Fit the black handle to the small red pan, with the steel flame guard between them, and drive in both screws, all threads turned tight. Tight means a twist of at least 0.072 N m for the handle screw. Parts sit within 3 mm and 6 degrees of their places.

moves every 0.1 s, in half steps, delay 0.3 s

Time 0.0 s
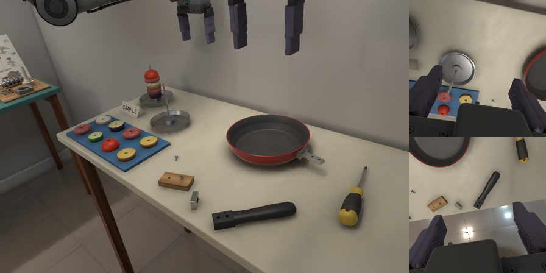C531 R520544384500600500573500431094e518438320 L487562490500600500573500431094e403521463

hold
B502498494
B506492479
B510484461
B513479448
B515478445
B514480451
B510485464
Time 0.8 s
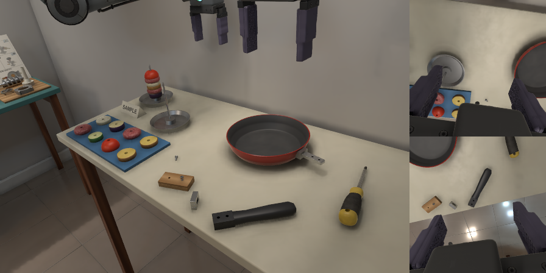C531 R526544369500600500565500424094e516438306 L504562478500600500565500424094e417521460

B504493482
hold
hold
hold
hold
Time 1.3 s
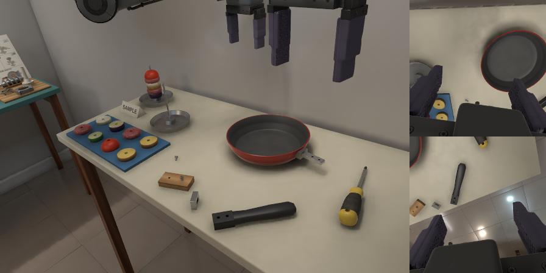C531 R530544353500600500556500417094e513438291 L520562464500600500556500417094e432521456

hold
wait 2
R502504496500498500500
R503510490500494498500
R505514484500490498500
R504520478502486498500e484520479
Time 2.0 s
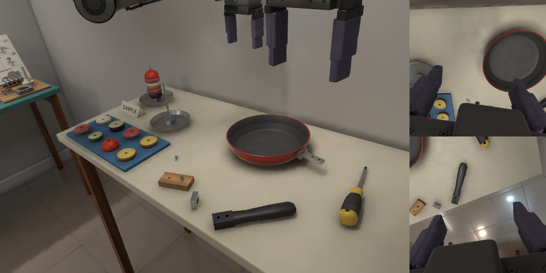C531 R529544354500600500556500417094e513438292 L520562464500600500556500417094e431521456

R504526474502482498500
R501534472500478498500
R495542472500474498500
R491548473500470498500
R484554475500466498500e480550480
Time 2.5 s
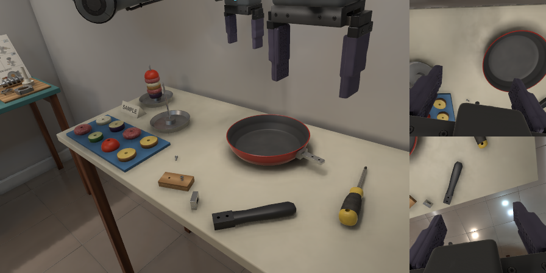C531 R530549348502600501567500426094e509445286 L520562464500600500556500417094e431521456

R478562480500460498500
R469568489500454500500e474566484
R462572498498450502500e473586486
R455574512500446502500e478584498
R450574523500442502500e483580508
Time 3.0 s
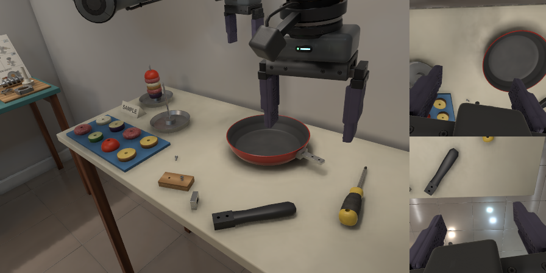C531 R526565341503600501587498452094e502459280 L520562464500600500556500417094e431521456

R443572531500438504500e487578515
R440570542500434504500e492576523
R438566548500432502500e495574531
R439558554502430502500e497570536
R439550558502430502500e500566540
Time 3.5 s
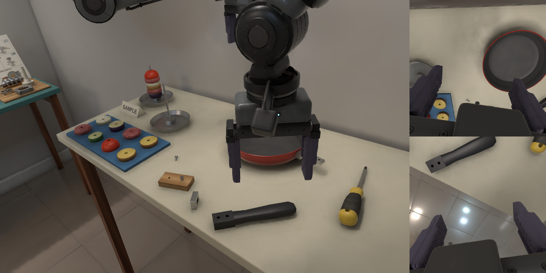C531 R512585347498600502600502505094e498482283 L520562464500600500556500417094e431521456

R441544560502430500500e502560546
R445538559502432500500e502554548
R453532555502436498500e504546548
R458526550502438498500e506540546
R462520546500444496500e506534544
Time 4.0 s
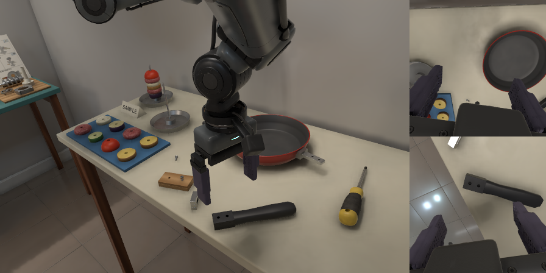C531 R496600363496600501575502566094e498500295 L520562464500600500556500417094e431521456

R469514539500452496500e506526540
R475510532500460498500e507520533
R482508524500468498500e506516526
R488506517500478498500e504510518
R493502509500488498500
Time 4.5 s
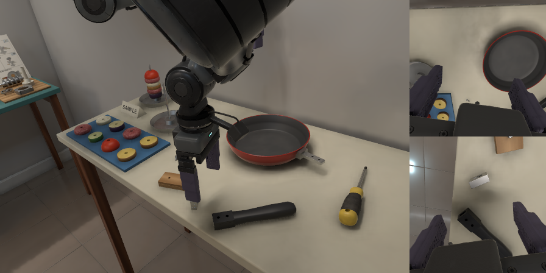C531 R485606375499600500531500595094e500509306 L520562464500600500556500417094e431521456

R496500504
hold
R500500500500500500500
hold
R500500498500500500460
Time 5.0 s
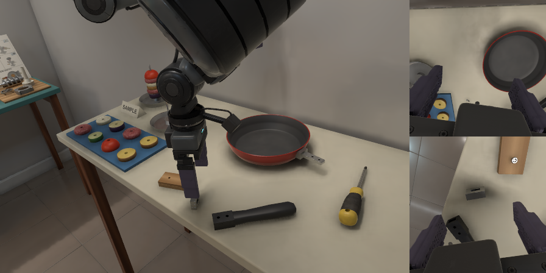C531 R483607379500600500517500599094e500510309 L520562464500600500556500417094e431521456

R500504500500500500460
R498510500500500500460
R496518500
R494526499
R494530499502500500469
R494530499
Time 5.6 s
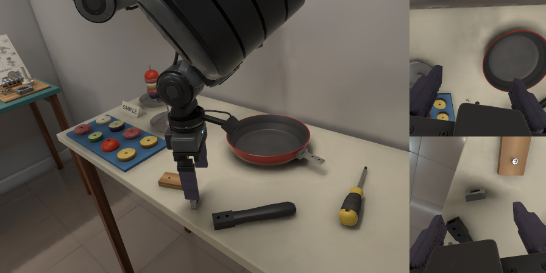C531 R483609379500600500517500599083e500511309 L520562464500600500556500417094e431521456

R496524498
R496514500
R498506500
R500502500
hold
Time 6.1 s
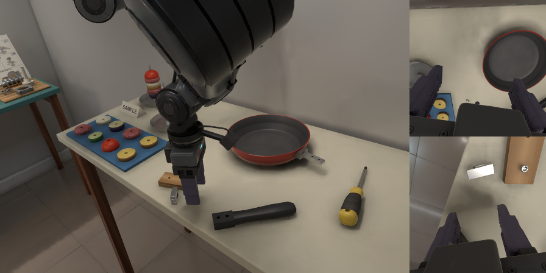C531 R481616378500600500517500599052e498512310 L520562464500600500556500417094e431521456

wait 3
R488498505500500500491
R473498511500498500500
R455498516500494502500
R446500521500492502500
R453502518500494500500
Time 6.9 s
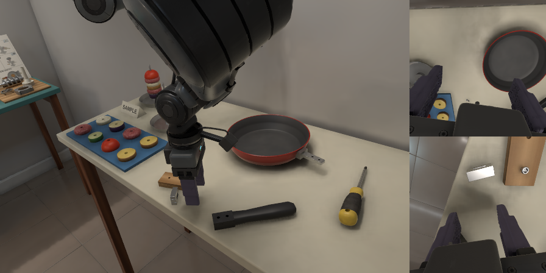C531 R479616379500600500517500599052e497514310 L520562464500600500556500417094e431521456

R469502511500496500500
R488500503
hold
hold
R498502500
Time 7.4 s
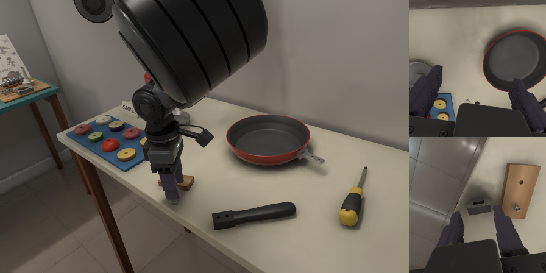C531 R469616383500600500511500599043e494518314 L520562464500600500556500417094e431521456

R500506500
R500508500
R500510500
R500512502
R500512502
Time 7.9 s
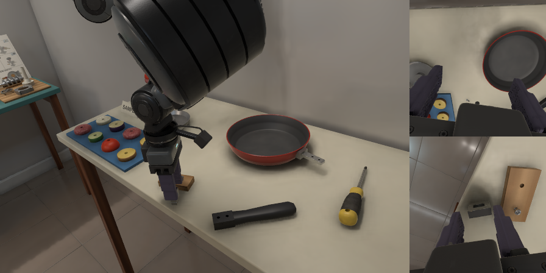C531 R469617383500600500511500599043e494518314 L520562464500600500556500417094e431521456

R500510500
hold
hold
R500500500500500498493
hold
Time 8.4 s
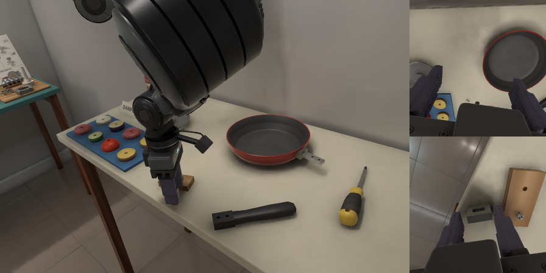C531 R468620383500600500511500599043e494518315 L520562464500600500556500417094e431521456

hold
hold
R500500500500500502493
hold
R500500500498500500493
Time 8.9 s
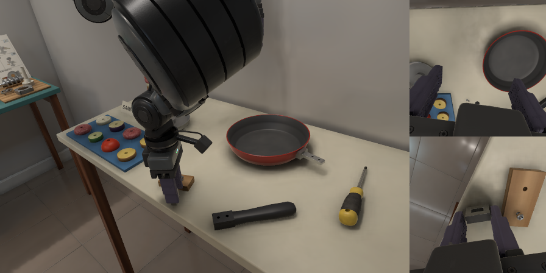C531 R468620383500600500511500599036e494518315 L520562464500600500556500417094e431521456

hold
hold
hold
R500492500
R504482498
